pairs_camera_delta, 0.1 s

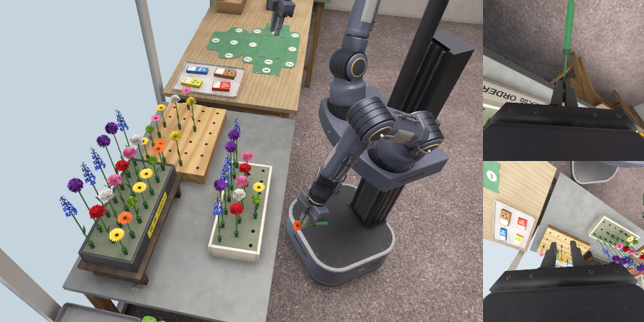R 124 -487 1338, -18 70 69, 37 69 -61, 26. L 219 226 1288, -27 77 58, 44 63 -64, 4. Base. Camera 1914, 1 -66 -75

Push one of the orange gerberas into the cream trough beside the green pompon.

R: position x=+0 y=+0 z=+0 | L: position x=-24 y=-15 z=-22 rotation rx=-6.3 ry=-2.9 rz=+7.6 grip=+2
